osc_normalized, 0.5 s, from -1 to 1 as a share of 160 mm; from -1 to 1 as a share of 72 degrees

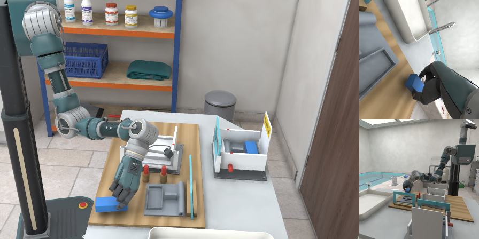R 261 -614 55, -47 5 -88, -11 -99 0, 21, tips 15 22 124, 15 71 125, 7 43 69, -10 40 61, -21 40 55. Base. Camera 190 -1514 874, 23 83 -51, 97 -24 5

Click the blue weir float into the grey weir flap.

[-0.001, -0.002, 0.115, 0.000, 0.000, 0.000, 0.88, 0.000, 0.000, 0.000, 0.000, 0.000, 0.000, 0.000, 0.001, -0.036, 0.001, 0.003, -0.019, -0.007, 0.007, -0.022, 0.000, 0.000, 0.000]
